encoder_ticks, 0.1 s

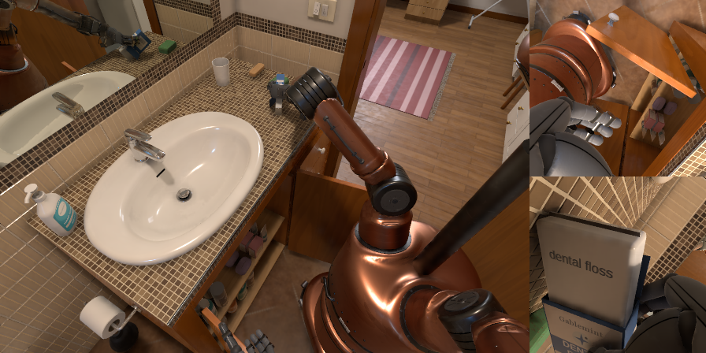R joints 19 37 -77 113 -20 -50 -35, 157 -764 558, -32 -90 -31, 95 -32 -3, 26, tips 13 19 104, 17 58 105, 3 58 104, -11 58 102. L joints 17 23 28 93 5 65 130, 485 76 650, 31 -87 -38, 45 -21 87, 76, tips 12 5 104, 18 -83 106, 3 -84 105, -10 -84 102. Torso joints 16. Camera 462 198 1249, -15 -61 -78, -97 25 -1
2268,2466,1171,3335,1815,1475,1651,26,13,19,104,17,58,105,3,58,104,-11,58,102,2237,2308,2361,3108,2102,2793,3527,76,12,5,104,18,-83,106,3,-84,105,-10,-84,102,16

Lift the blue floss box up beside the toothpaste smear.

2316,2450,1203,3287,1752,1514,1701,11,14,40,98,17,47,102,3,54,103,-10,55,101,2236,2308,2361,3108,2102,2793,3528,76,12,5,104,17,-83,106,3,-84,105,-10,-84,102,16
